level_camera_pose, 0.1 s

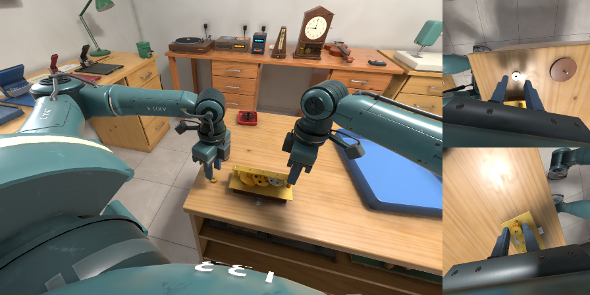R 187 362 300, 0 100 -1, -46 0 -89, 28. L -23 400 348, 0 100 0, 53 1 85, 34. Base. Head 38 42. Camera 448, 0 67 75, 100 0 0
R547591325500600499454500411028 L494600337500600500553501585034 B500500500 E500500

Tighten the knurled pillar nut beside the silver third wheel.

R547590325500600499500499400028 E499500
